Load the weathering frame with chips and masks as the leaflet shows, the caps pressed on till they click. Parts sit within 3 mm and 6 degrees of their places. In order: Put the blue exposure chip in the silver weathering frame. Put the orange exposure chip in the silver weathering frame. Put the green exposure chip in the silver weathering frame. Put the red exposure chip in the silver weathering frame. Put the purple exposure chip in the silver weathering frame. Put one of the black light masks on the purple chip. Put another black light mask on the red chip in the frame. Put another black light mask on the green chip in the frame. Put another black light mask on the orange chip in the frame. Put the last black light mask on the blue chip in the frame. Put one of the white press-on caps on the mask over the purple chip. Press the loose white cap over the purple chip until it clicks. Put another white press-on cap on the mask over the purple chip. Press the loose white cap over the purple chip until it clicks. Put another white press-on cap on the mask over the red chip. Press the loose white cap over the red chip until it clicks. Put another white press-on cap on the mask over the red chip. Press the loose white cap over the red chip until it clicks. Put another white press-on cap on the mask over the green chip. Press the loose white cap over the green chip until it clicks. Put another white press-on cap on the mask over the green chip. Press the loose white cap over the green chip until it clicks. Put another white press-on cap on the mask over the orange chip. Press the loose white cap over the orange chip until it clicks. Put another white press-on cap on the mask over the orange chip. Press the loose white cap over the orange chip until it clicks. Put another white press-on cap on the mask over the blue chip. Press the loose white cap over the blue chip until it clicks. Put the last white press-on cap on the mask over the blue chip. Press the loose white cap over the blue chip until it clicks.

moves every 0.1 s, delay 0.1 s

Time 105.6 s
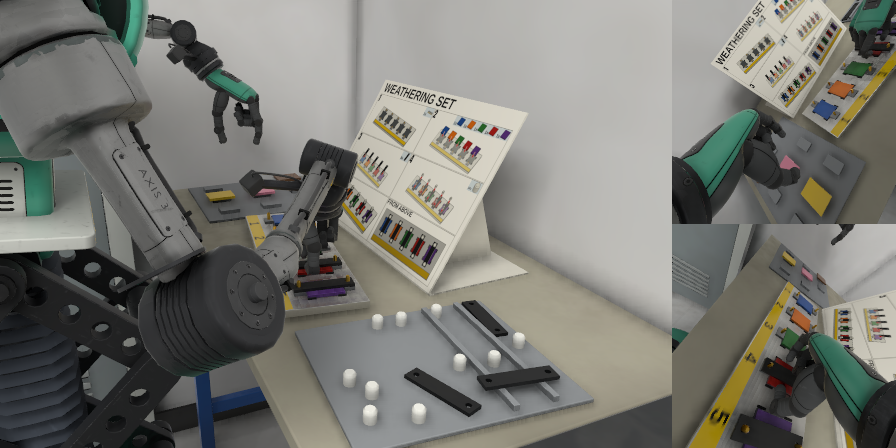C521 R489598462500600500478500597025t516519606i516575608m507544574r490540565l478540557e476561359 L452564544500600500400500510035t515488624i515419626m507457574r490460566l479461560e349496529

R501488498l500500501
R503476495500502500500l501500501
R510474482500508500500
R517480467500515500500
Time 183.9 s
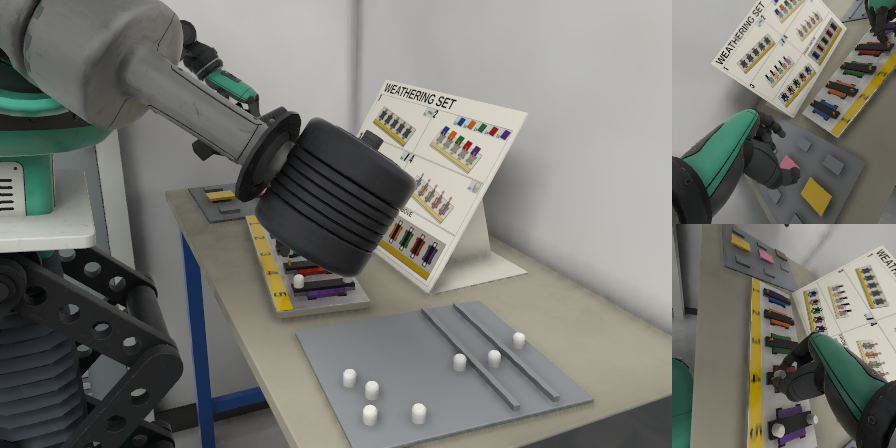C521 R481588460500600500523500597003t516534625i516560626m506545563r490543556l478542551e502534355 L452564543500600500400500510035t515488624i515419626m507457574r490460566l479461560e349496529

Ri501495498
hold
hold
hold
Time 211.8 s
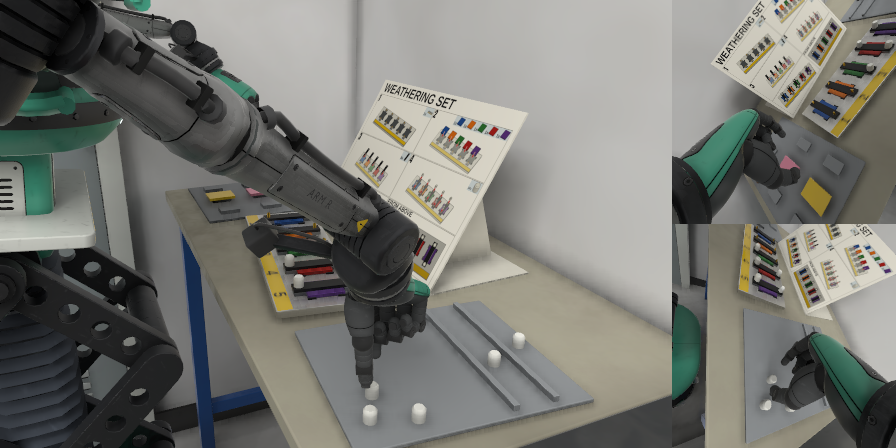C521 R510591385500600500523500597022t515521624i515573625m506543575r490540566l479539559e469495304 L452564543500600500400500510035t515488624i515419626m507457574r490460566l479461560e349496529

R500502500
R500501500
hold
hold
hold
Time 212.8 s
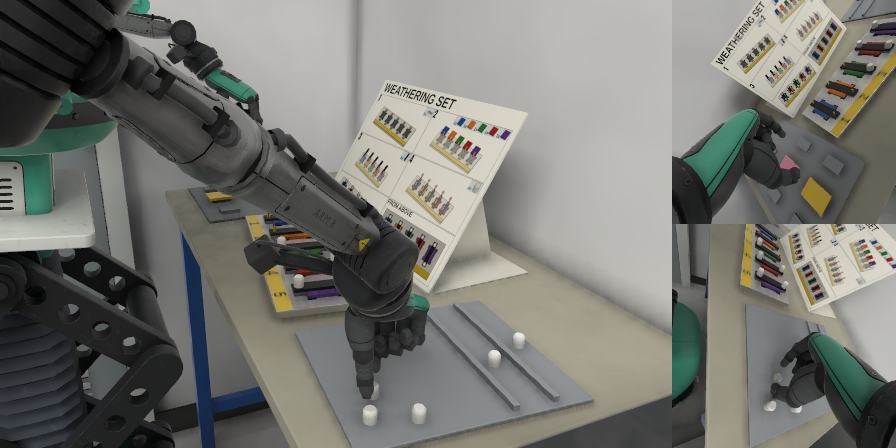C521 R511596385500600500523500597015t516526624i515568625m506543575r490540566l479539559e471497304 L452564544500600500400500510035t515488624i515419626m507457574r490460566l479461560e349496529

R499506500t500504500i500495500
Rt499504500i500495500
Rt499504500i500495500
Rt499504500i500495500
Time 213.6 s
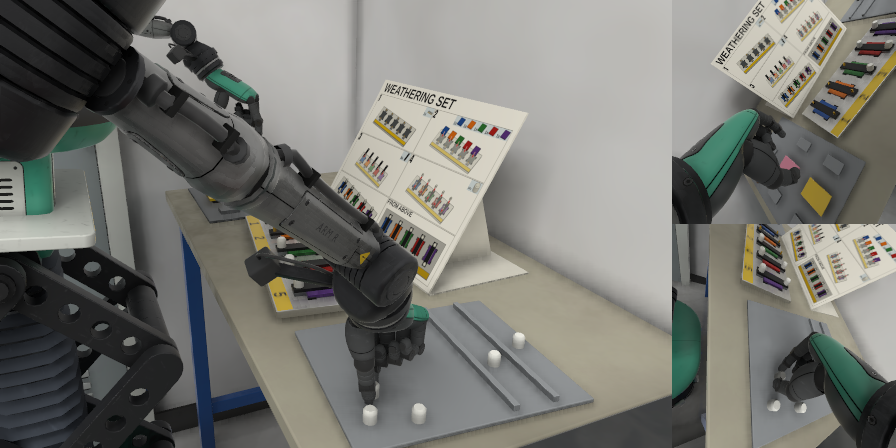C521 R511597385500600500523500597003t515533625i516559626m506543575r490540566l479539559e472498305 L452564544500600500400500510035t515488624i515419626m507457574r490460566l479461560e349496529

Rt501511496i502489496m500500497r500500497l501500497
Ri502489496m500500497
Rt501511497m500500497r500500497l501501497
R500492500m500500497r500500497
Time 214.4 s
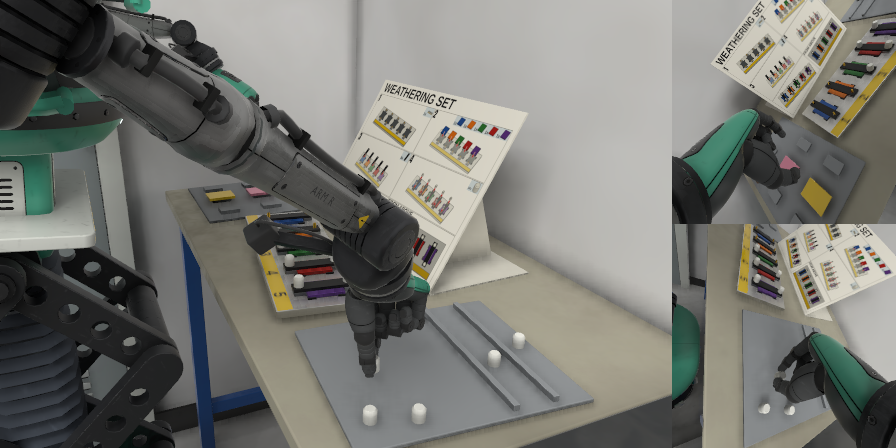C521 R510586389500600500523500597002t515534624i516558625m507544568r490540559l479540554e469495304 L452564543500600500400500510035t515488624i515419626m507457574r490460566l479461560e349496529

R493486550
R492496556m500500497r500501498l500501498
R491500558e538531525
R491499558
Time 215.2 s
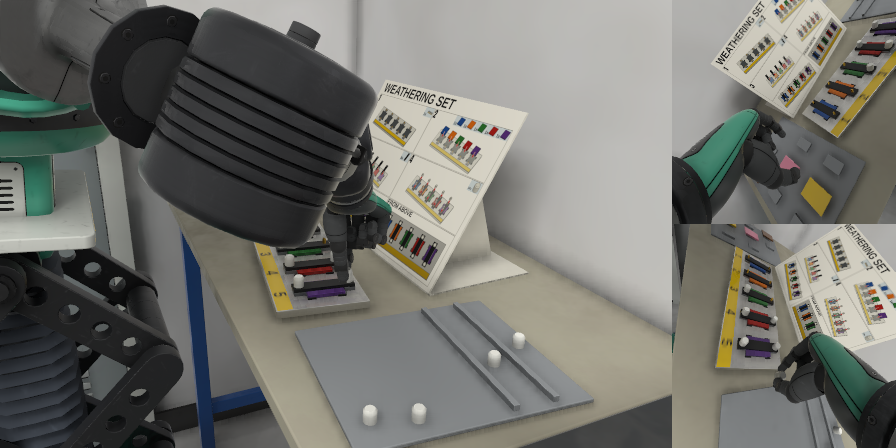C521 R503583434500600499523501597003t515534624i516558625m507545563r490542556l478541551e496517327 L452564544500600500400500510035t515488624i515419626m507457574r490460566l479461560e349496529

R491499558
R490499557e520520554
R490499557e516516556
R491499557e512514556
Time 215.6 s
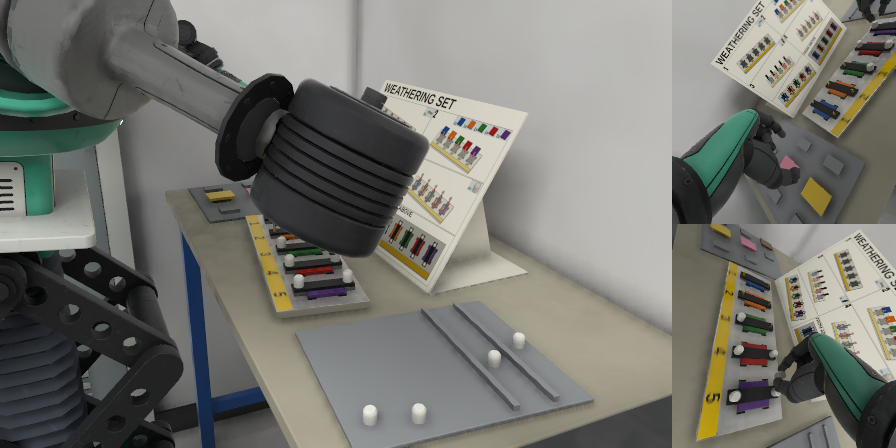C521 R499583457500600499523501597003t515534624i516558625m507545563r490542556l478541551e504526349 L452564544500600500400500510035t515488624i515419626m507457574r490460566l479461560e349496529

R491500557e508513557
R491502553
R493505547501501500500
R495509534
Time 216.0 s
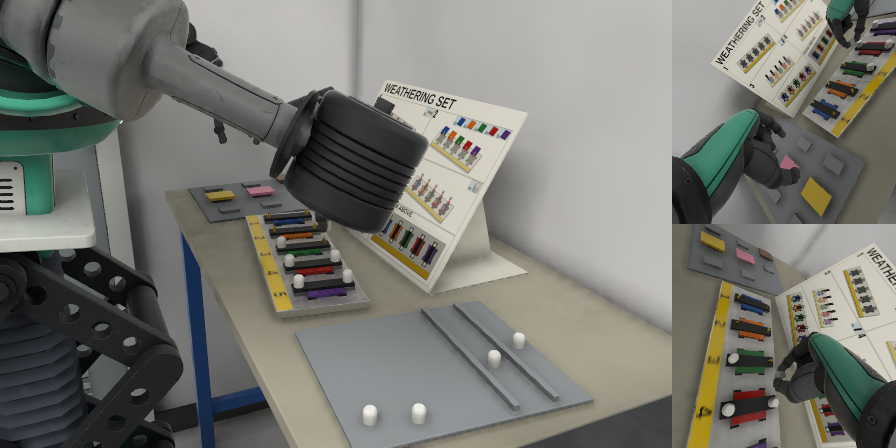C521 R495583476500600499523501597003t515534624i516558625m507545563r490542556l478541551e506530367 L452564544500600500400500510035t515488624i515419626m507457574r490460566l479461560e349496529

R497512518
R499511505
R501507500
R501504499
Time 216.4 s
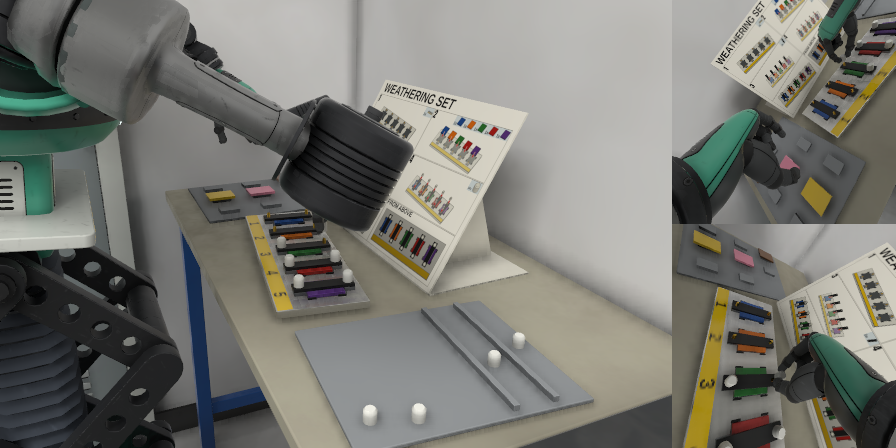C521 R494588483500600500524500597003t515534624i516558625m507545563r490542556l478541551e504533376 L452564543500600500400500510035t515488624i515419626m507457574r490460566l479461560e349496529

R500502500
hold
R500499500
Rt502511497r500501499
hold
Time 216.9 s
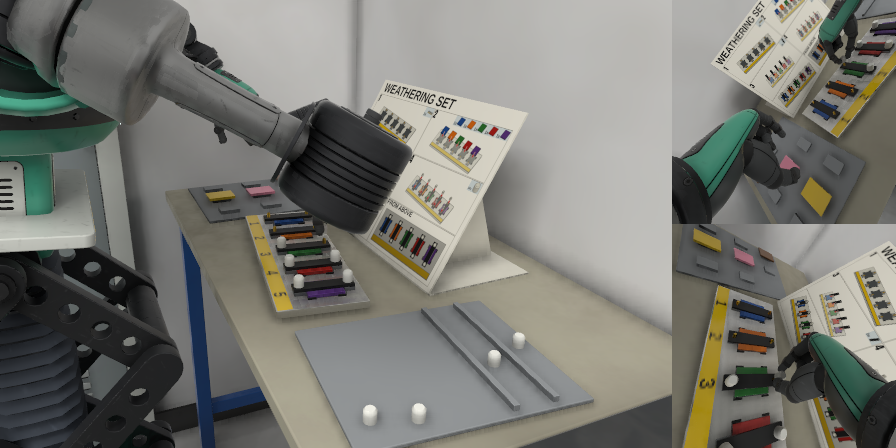C521 R494588483500600500524500597003t515534624i516558625m507545563r490542556l478541551e504534376 L452564544500600500400500510035t515488624i515419626m507457574r490460566l479461560e349496529

hold
R500501500
R501502499
R502504499
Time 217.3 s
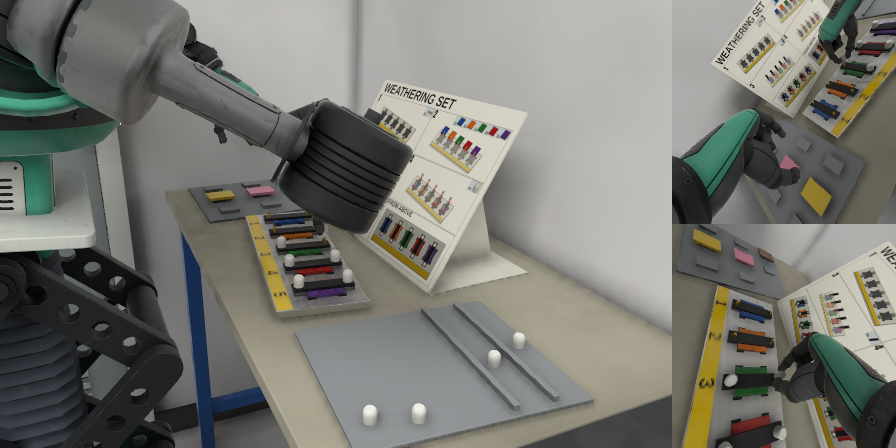C521 R494588483500600500524500597003t516534624i516558625m507545563r490543556l478541551e504534376 L452564544500600500400500510035t515488624i515419626m507457574r490460566l479461560e349496529

R502505499
R500505500
R500504500
R500503500
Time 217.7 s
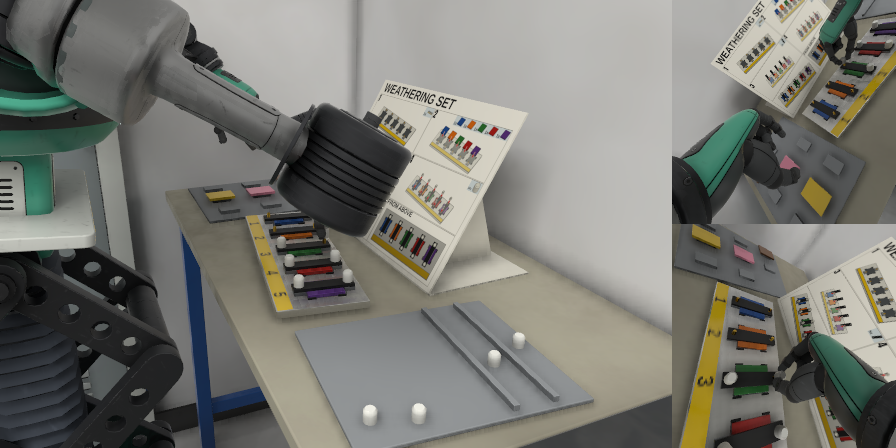C521 R495590483500600500524500597003t516534624i516558625m507545563r490543556l478541551e504534376 L452564544500600500400500510035t515488624i515419626m507457574r490460566l479461560e349496529

R500503500
R499504500
R500505500
R500504500
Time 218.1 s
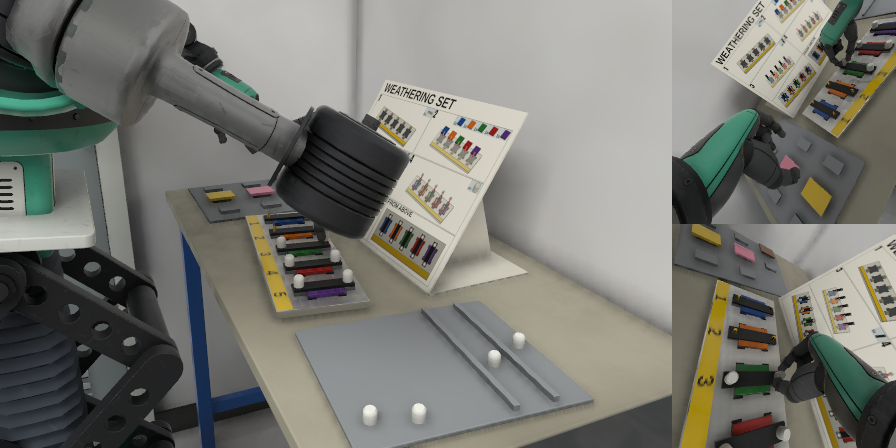C521 R495592483500600500524500597003t516534624i516558625m507545563r490543556l478541551e503535376 L452564544500600500400500510035t515488624i515419626m507457574r490460566l479461560e349496529

hold
hold
R500500500
hold
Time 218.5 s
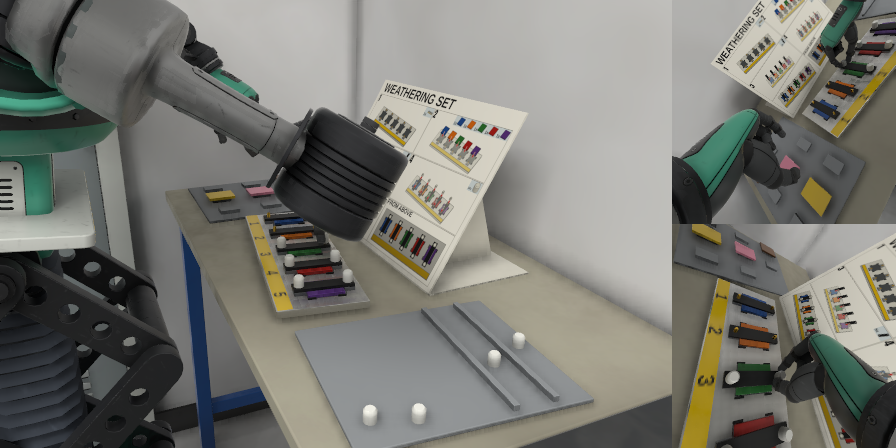C521 R495592483500600500524500597003t516534624i516558625m507545563r490543556l478541551e503535376 L452564544500600500400500510035t515488624i515419626m507457574r490460566l479461560e349496529

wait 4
Rt501508498i501494498
Rt500502500i500498500
R500499499t500499500i500501500
Rt500499500i500501500
Rt500498500i500502500
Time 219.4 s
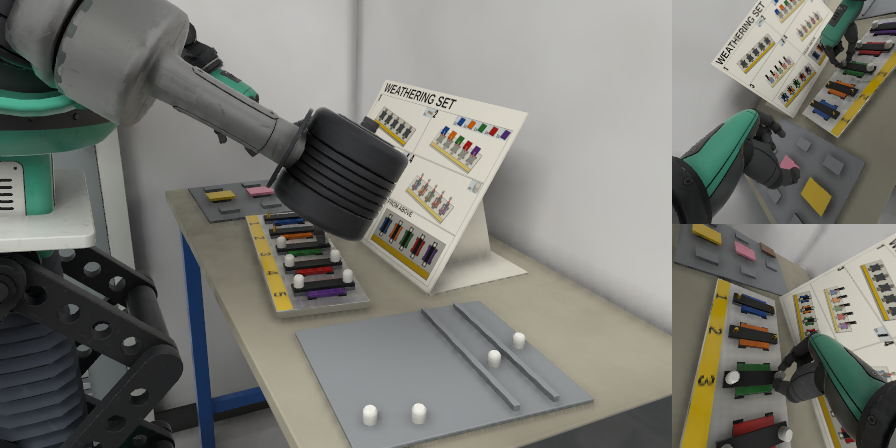C521 R495592483500600500524500597005t516532625i516559626m507545562r490543556l478541551e503535376 L452564544500600500400500510035t515488624i515419626m507457574r490460566l479461560e349496529

R500498500t500497500i500502500
R500491500
R500485498t500499500i499502500m500499503r500499502l500499502
R499487492i499502500m500499504r500499504l500499503
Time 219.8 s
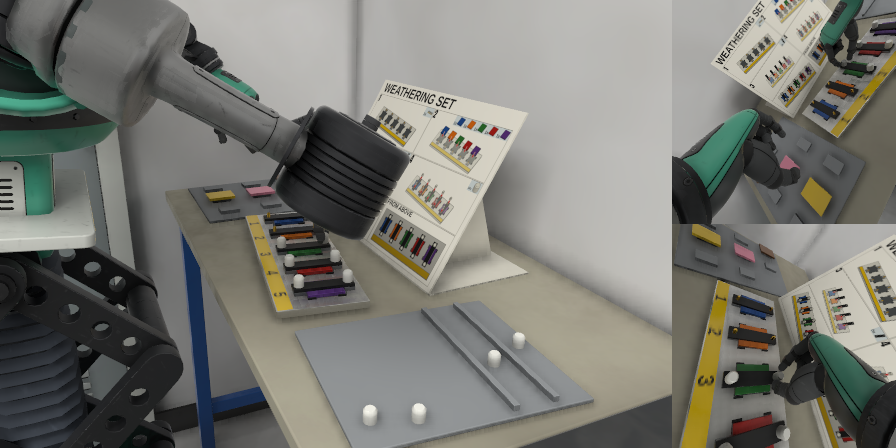C521 R495589483500600500524500597009t515530625i516562626m507544563r490542556l478541551e504534375 L452564544500600500400500510035t515488624i515419626m507457574r490460566l479461560e349496529

R499493487m500499508r500497505l501497504
R499498489r500499506l501499505
R500501494m500500503r500500504
R500506497m499500502r500501503l500500503
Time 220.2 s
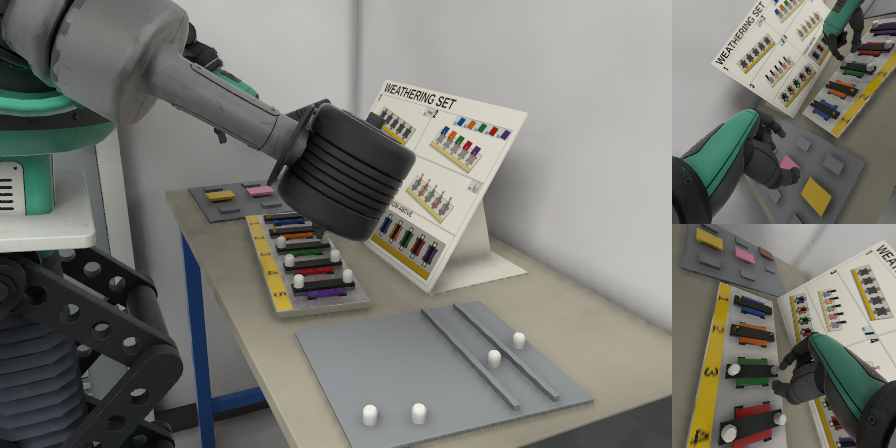C521 R495588479500600500524500597009t515530625i516563626m507543570r490541563l479539557e504534371 L452564543500600500400500510035t515488624i515419626m507457574r490460566l479461560e349496529

R500508498m499500502r500500502
R500507498r500500502l500500502
Ri499501500m500500502
Rr500500501
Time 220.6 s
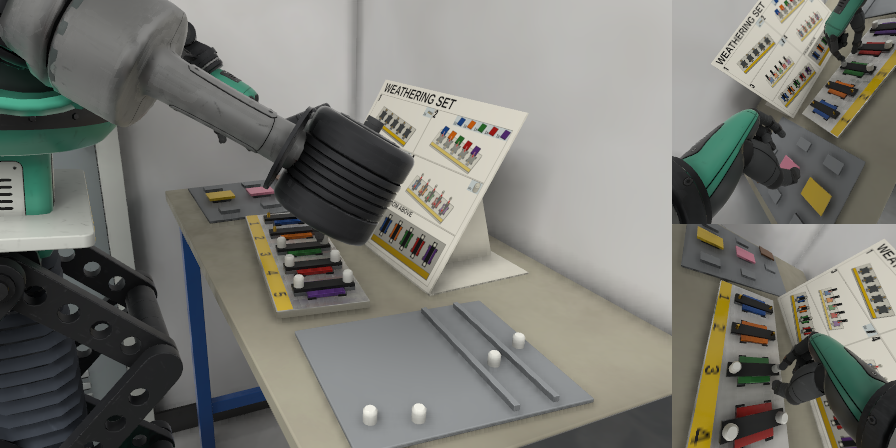C521 R495589479500600501524499597008t515530625i516563625m506543572r490541565l478539559e504534371 L452564543500600500400500510035t515488624i515419626m507457574r490460566l479461560e349496529

Rm500501502
Ri500501500
R502499497t500495500i500507500
R505488494t500491500i500512500
R513481486i499512500
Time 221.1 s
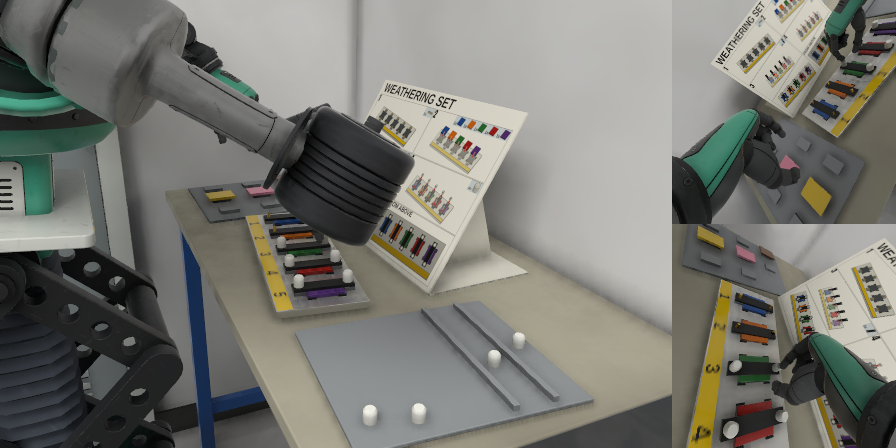C521 R495587478500600500524500597016t515525625i515570625m506544574r490541566l478539560e504533370 L452564544500600500400500510035t515488624i515419626m507457574r490460566l479461560e349496529

R524483474i500504500
R533491464i500499500e504483464
R536496461e502482462
R536499461
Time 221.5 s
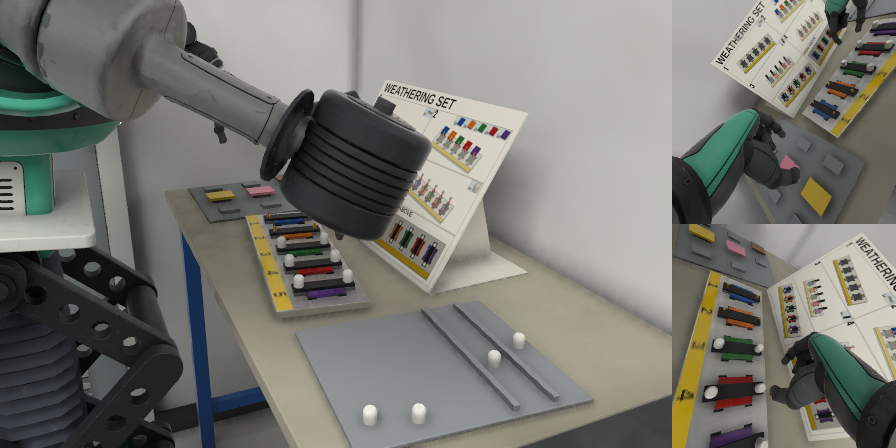C521 R505583467500600500524500597023t515521625i515574625m506544574r490541566l478539560e506529361 L452564544500600500400500510035t515488624i515419626m507457574r490460566l479461560e349496529

R537500461
R537500461
R536500461499499500500
R536500461
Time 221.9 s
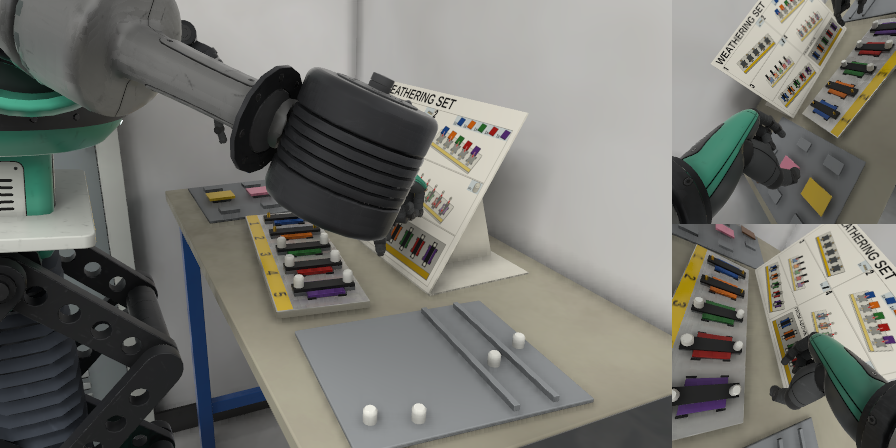C521 R520583452500600500524500597023t515521625i515574625m506544574r490541566l478539560e504523346 L452564544500600500400500510035t515488624i515419626m507457574r490460566l479461560e349496529

R537499461
R536500461
R536500461
R536500460
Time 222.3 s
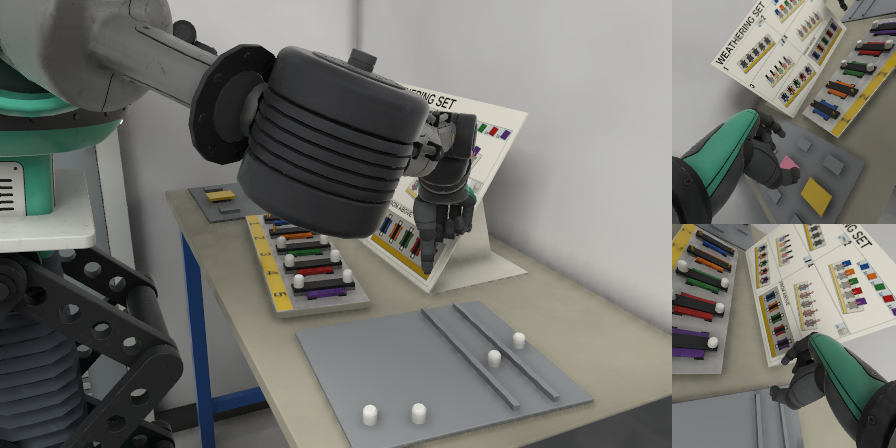C521 R535583436500600500523500597023t515521625i515574625m506544574r490541566l478539560e501519337 L452564544500600500400500510035t515488624i515419626m507457574r490460566l479461560e349496529

R536500460e494491487
R536500461
R536500462
R531508466
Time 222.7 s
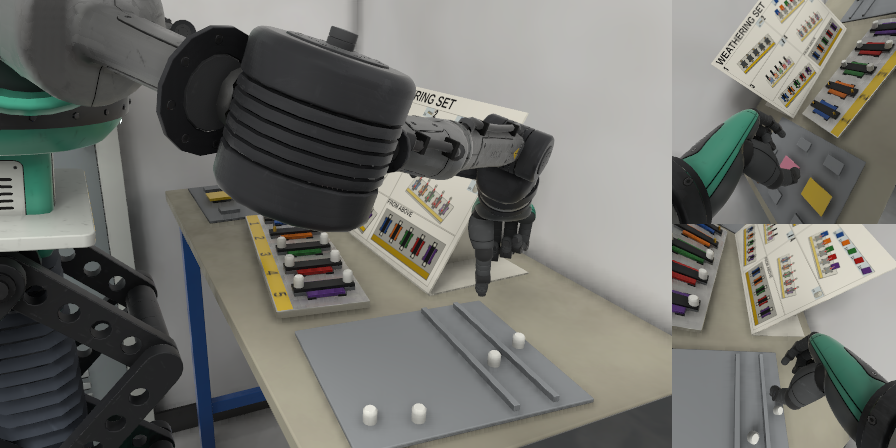C521 R550583421500600500523500597023t515521625i515574625m506544574r490541566l478539560e499516331 L452564543500600500400500510035t515488624i515419626m507457574r490460566l479461560e349496529

R524517474500500500500
R514520485
R506518493
R501511499
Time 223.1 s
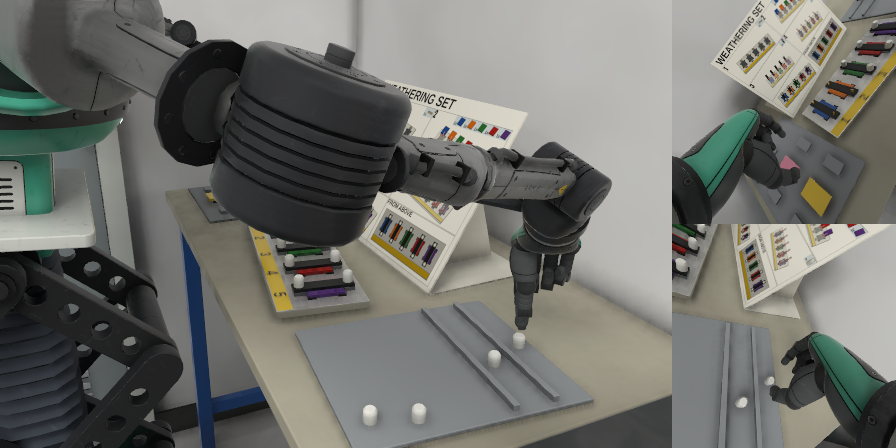C521 R559590411500600500523500597023t515521625i515574625m506544574r490541566l478539560e498518331 L452564543500600500400500510035t515488624i515419626m507457574r490460566l479461560e349496529

R500507500
hold
hold
hold
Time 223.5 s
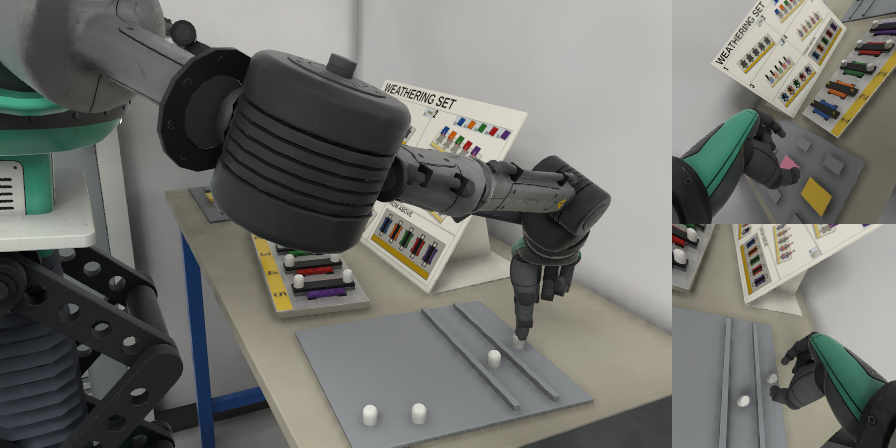C521 R559592411500600500523500597023t515521625i515574625m506544574r490541566l478539560e498519332 L452564544500600500400500510035t515488624i515419626m507457574r490460566l479461560e349496529

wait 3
R499506500t500506500i500496500
R498512500
R498514500i500496500
R499511500501500500500t500505500i500496500
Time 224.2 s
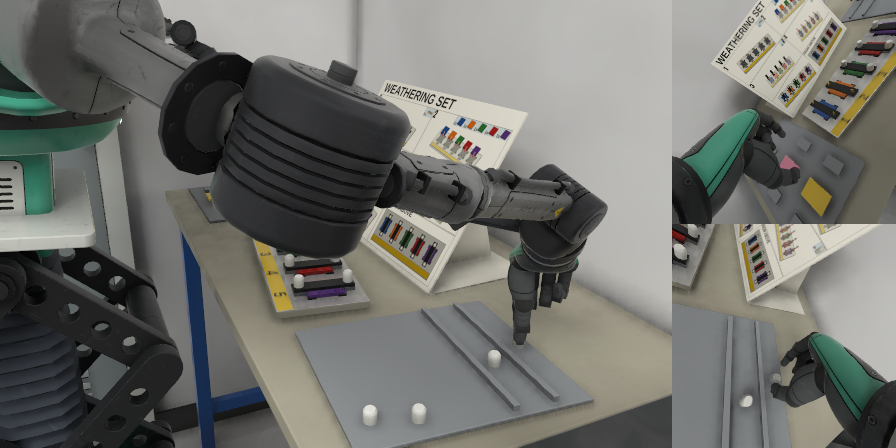C521 R559595411500600500523500597016t515526625i515571625m506544574r490541566l478539560e498520332 L452564544500600500400500510035t515488624i515419626m507457574r490460566l479461560e349496529

R500506500t500504500i500496500
Rt500504500i500496500
Rt500504500i500496500
Rt500505500i500496500
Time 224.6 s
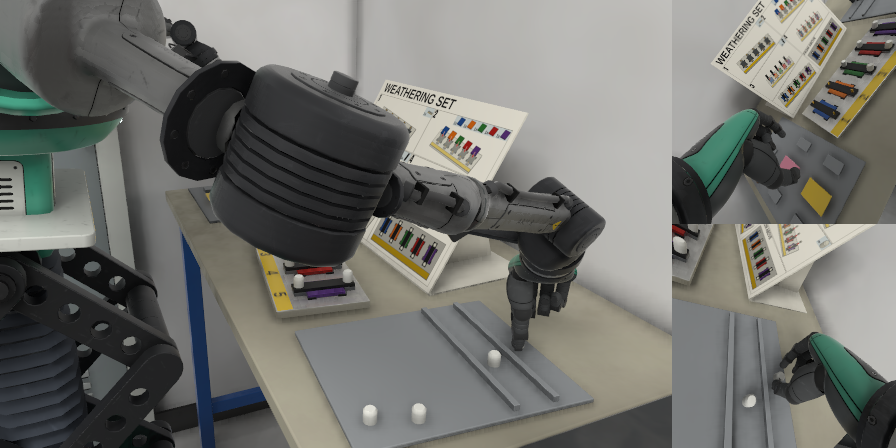C521 R559597411500600500523500597009t516531625i516566625m506544574r490541566l478539560e498521333 L452564544500600500400500510035t515488624i515419626m507457574r490460566l479461560e349496529

Ri500496500
Rt499505500i500495500
Ri500495500
Rt500501499i500499499
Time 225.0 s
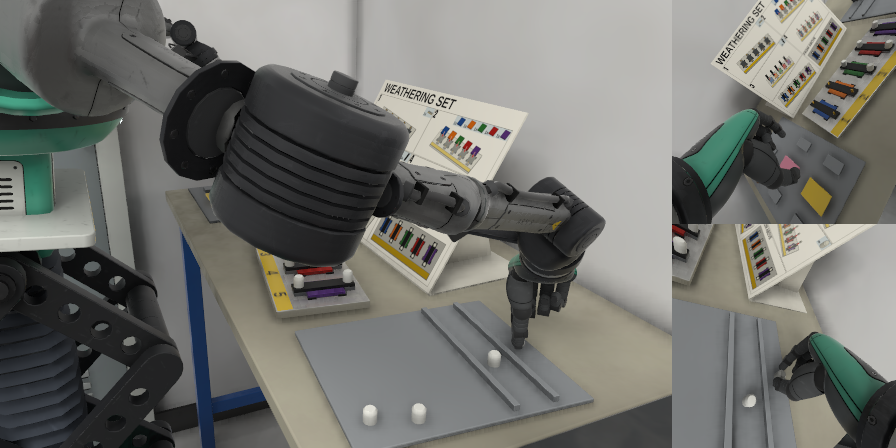C521 R558597411500600500523500597003t515535625i516562626m506544574r490541566l478539560e498521333 L452564544500600500400500510035t515488624i515419626m507457574r490460566l479461560e349496529

Rt501506498i501495498m500500499r500500499l501500499
Rt501510496i501491497m500500497r500500497l501500497
Rt501512496i501490497
R499492500i501490497m500500497r500500497l501500497
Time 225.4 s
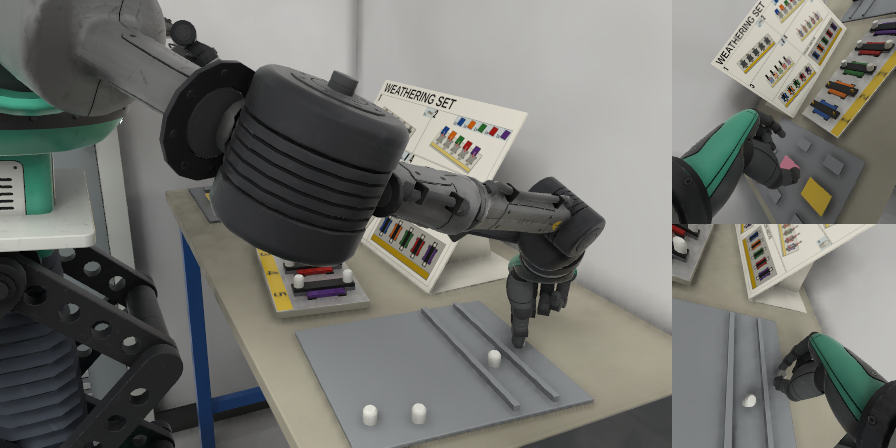C521 R559597411500600500523500597001t515536624i515561625m506544572r490541563l479539557e498521333 L452564544500600500400500510035t515488624i515419626m507457574r490460566l479461560e349496529

R499479500m500500497r500500497l501500498
R494467506m500500497l501500498e501484492
R484464517m500500497r500500497l500500498
R473473528
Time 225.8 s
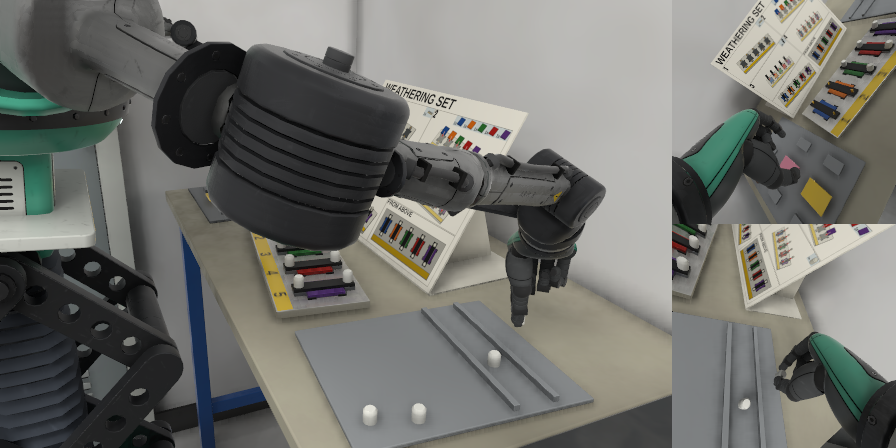C521 R557588413500600500523500597001t515536624i516561625m506544569r490541561l479539555e498518331 L452564543500600500400500510035t515488624i515419626m507457574r490460566l479461560e349496529

R465486535m500500497r500501497l500500498
R461497540
R459500541m500500497r500501498l500501498
R459500541
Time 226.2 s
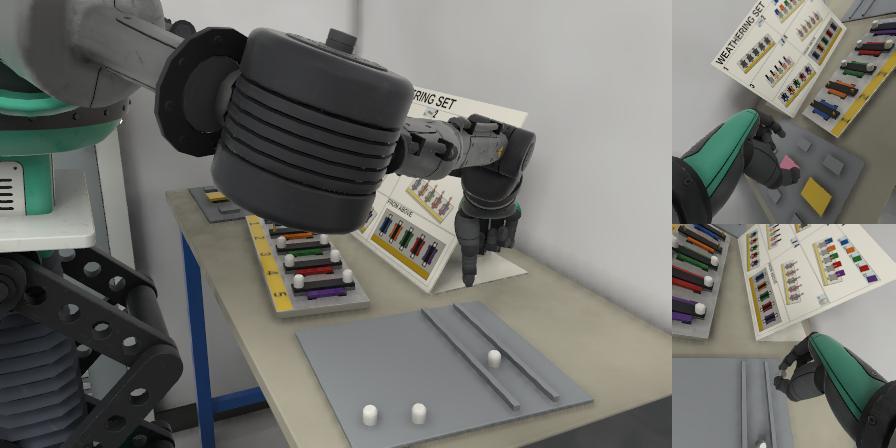C521 R543583427500600500523500597001t515536624i516561625m506544566r490541558l479539553e499516331 L452564544500600500400500510035t515488624i515419626m507457574r490460566l479461560e349496529

R459500541m500500497r500501499l500501499
R460500541e510507521
R460500541
R460500540r499501499l500501499
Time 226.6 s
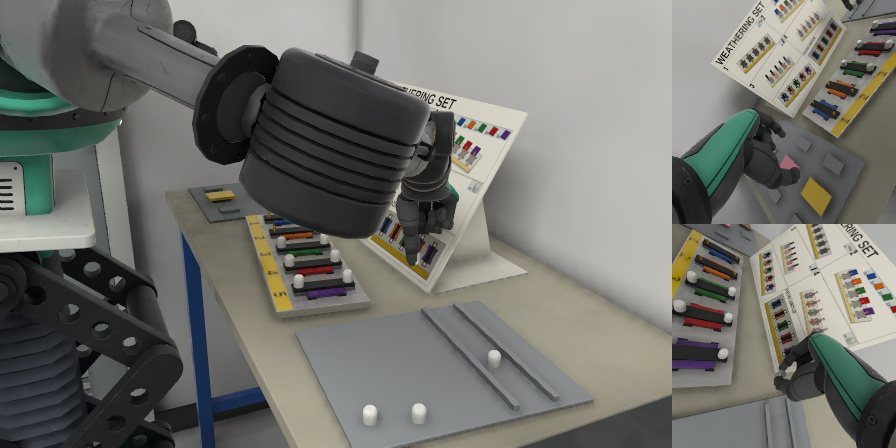C521 R524583445500600500523500597001t515536624i516561625m506545563r490542557l478541551e503520340 L452564543500600500400500510035t515488624i515419626m507457574r490460566l479461560e349496529

R459500540
R459500541
R459500541
R460500541
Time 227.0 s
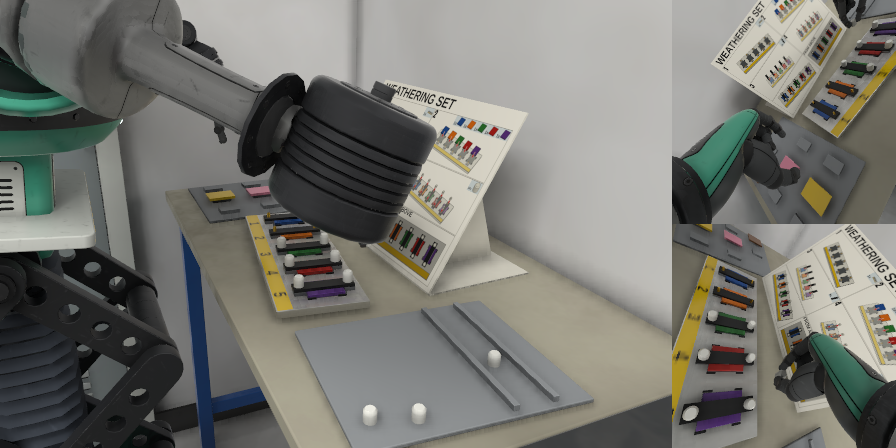C521 R509583460500600500523500597001t515536624i516561625m506544563r490543556l478541551e505525349 L452564543500600500400500510035t515488624i515419626m507457574r490460566l479461560e349496529

R460500540e503512542
R460500540
R460499540
R459499541
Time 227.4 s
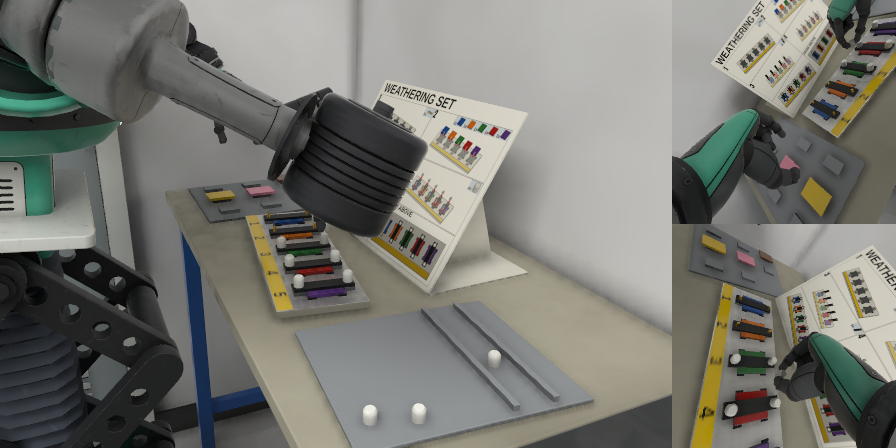C521 R491583478500600500523500597001t515536624i516561625m506544563r490543556l478541551e505532371 L452564544500600500400500510035t515488624i515419626m507457574r490460566l479461560e349496529

R459500541
R462502538
R467506532e487507539
R476509523e489505527
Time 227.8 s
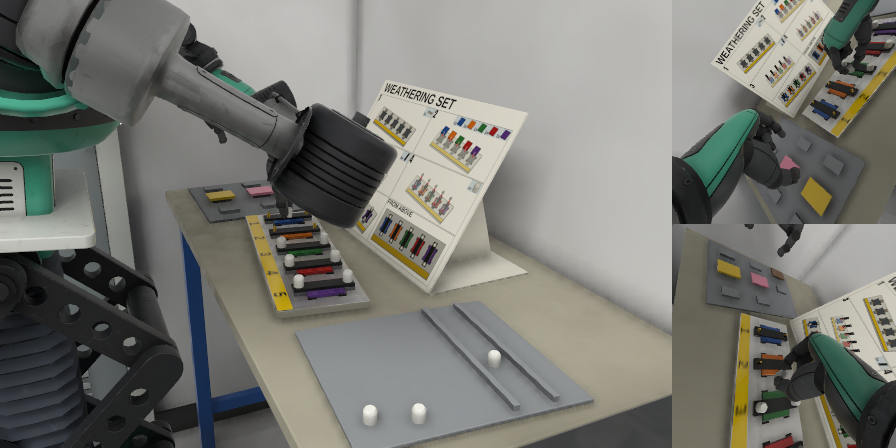C521 R475584493500600500523500597001t515536624i516561625m506544563r490543556l478541551e500536389 L452564544500600500400500510035t515488624i515419626m507457574r490460566l479461560e349496529

R487511512
R495511504
R499507500
R500503500
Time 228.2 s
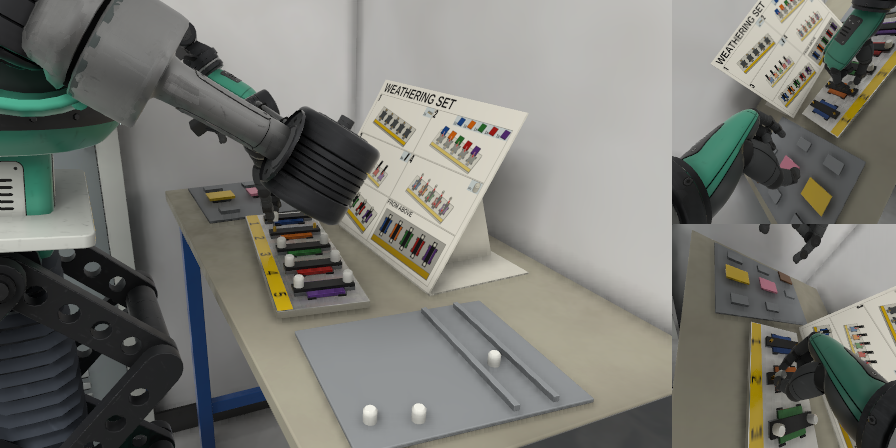C521 R472588496500600500523500597001t515536624i516561625m506544563r490543556l478541551e497538392 L452564544500600500400500510035t515488624i515419626m507457574r490460566l479461560e349496529

hold
hold
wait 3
R500500500
R500502500
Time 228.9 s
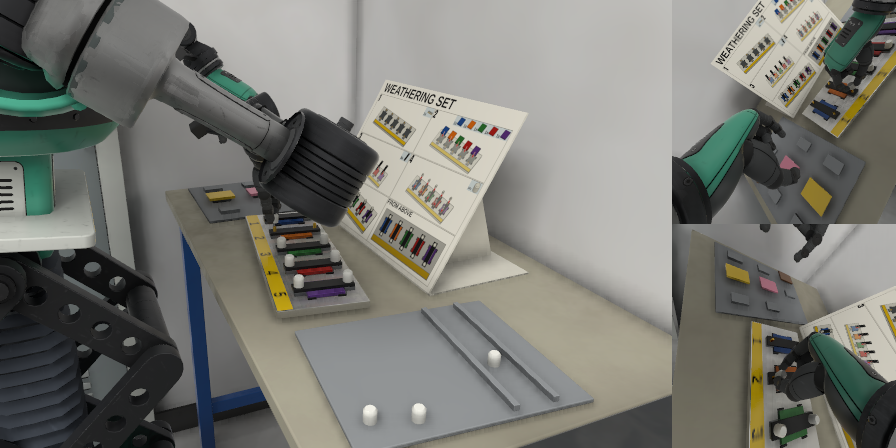C521 R472588496500600501523499597001t515536624i516561625m506544563r490543556l478541551e497538392 L452564544500600500400500510035t515488624i515419626m507457574r490460566l479461560e349496529

R500503500
R500504500
R500504500
R500504500
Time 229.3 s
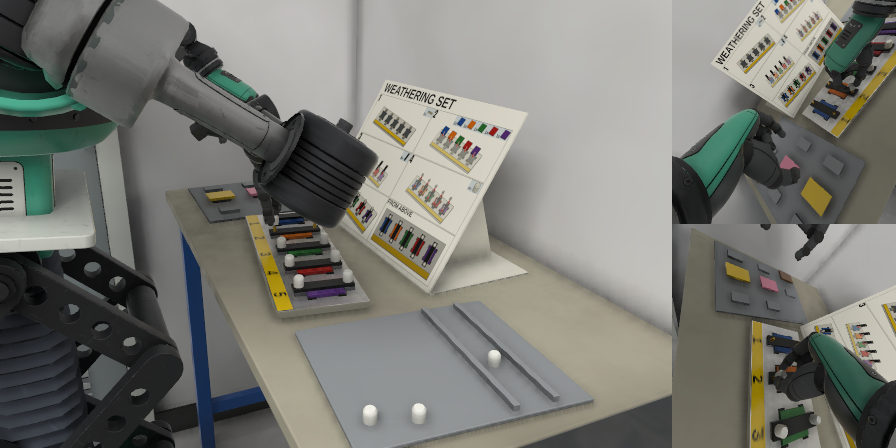C521 R472590496500600501523499597001t515536624i516561625m506544563r490543556l478541551e497539392 L452564544500600500400500510035t515488624i515419626m507457574r490460566l479461560e349496529

R500503500
R499503500
R499504500
R500505499t502510497m500501500
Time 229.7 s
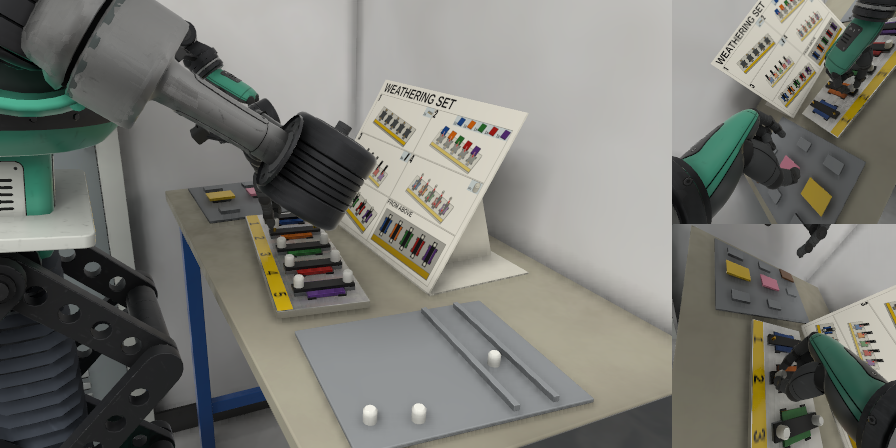C521 R472591496500600501523499597001t515536624i515561625m506544563r490543556l478541551e497539392 L452564544500600500400500510035t515488624i515419626m507457574r490460566l479461560e349496529

R500499500
R500496500
hold
hold
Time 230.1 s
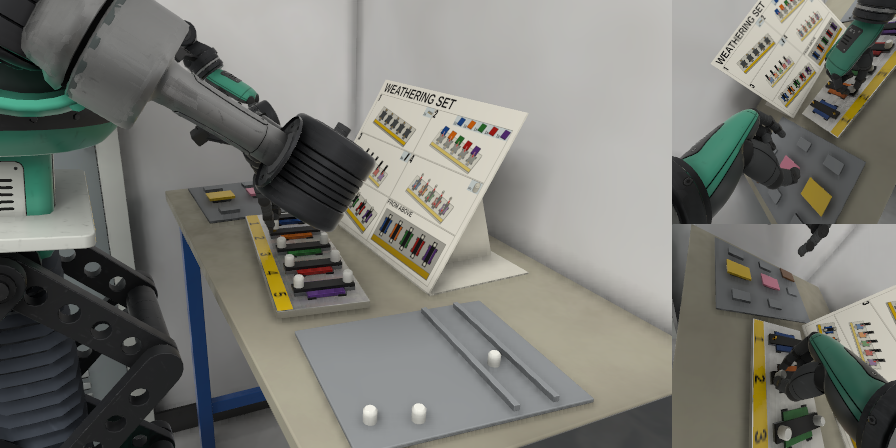C521 R472591496500600501523499597002t516536624i515561625m506545563r490543556l478541551e497539392 L452564544500600500400500510035t515488624i515419626m507457574r490460566l479461560e349496529

hold
hold
R500500499
R500501499
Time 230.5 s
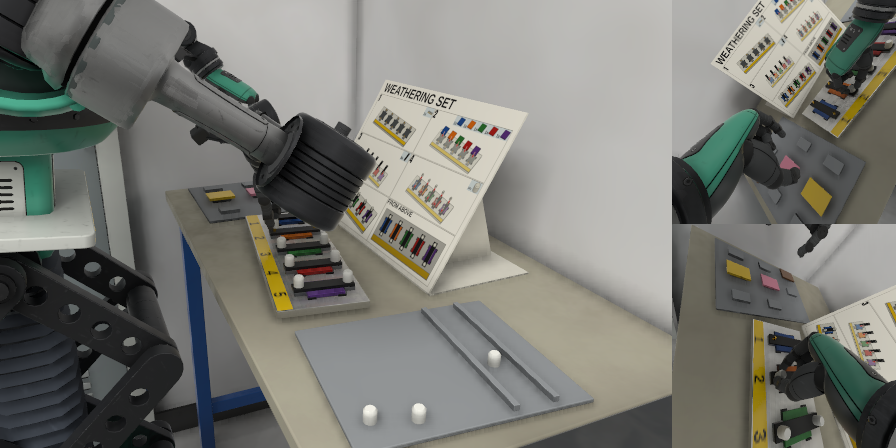C521 R472591496500600501523499597002t516536624i515561625m506545563r490543556l478541551e497539392 L452564544500600500400500510035t515488624i515419626m507457574r490460566l479461560e349496529

R499502499
R499503499
R500504499
R500503499
